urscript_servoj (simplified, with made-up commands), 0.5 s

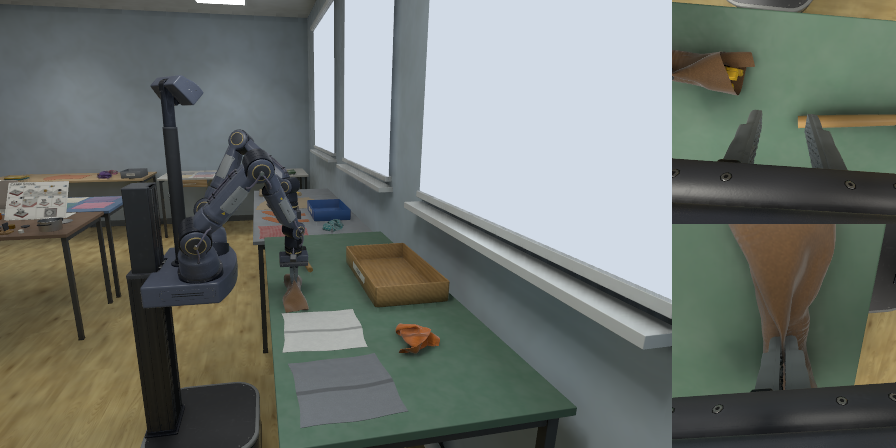R joints -9 43 4 114 -29 29 -52, 407 -85 62, -1 15 -99, -100 -1 1, 2. L joints -13 27 9 108 -28 56 40, 411 106 192, 0 0 -100, 0 100 0, 41. Torso joints 594. Base. Camera 312 -1622 688, 17 95 -25, 99 -17 0
right: servoj([-0.1613, 0.7521, 0.0613, 1.9841, -0.5072, 0.5078, -0.9120])
right: rq_move(249)
left: servoj([-0.2290, 0.4739, 0.1614, 1.8868, -0.4803, 0.9805, 0.6901])
left: rq_move(159)
set_torso([0.594])
set_base([0.000, 0.000, 0.0000])

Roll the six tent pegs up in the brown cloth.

right: servoj([-0.2797, 0.7256, -0.0638, 2.0955, -0.6011, 0.3154, -0.7982])
right: rq_move(246)
set_base([0.000, 0.000, -0.0001])
